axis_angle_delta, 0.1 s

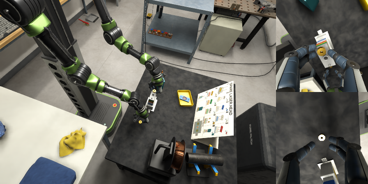R 573 -185 62, -3 0 -100, -96 26 3, 36, tips 0 -27 146, 12 26 146, -12 26 146. L 604 29 166, -3 1 -100, 87 -49 -3, 29, tips 0 24 145, 12 -23 146, -12 -23 146. Base. Camera 664 -604 1054, -16 53 -83, 94 34 4

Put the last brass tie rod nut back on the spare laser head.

right gripper: 3.6; thumb: 0.0 0.0 0.0; index: 0.0 0.0 0.0; middle: 0.0 0.0 0.0
left position: 0.0 0.0 -0.1; rotation: 0.19 -0.50 0.85 0.3; gripper: 2.9; thumb: 0.0 -0.1 0.0; index: 0.0 0.1 0.0; middle: 0.0 -0.1 0.0
base: 0.0 0.0 0.0
